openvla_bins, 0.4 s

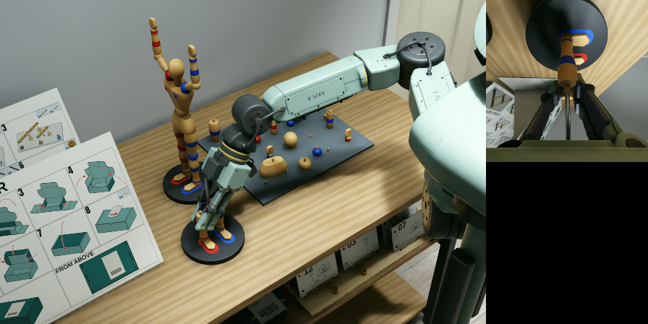R -85 118 1342, -42 87 27, 61 49 -62, 21. Base. Camera 1058, -5 -75 -66

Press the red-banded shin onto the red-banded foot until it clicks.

128 127 128 128 128 128 80 128 128 128
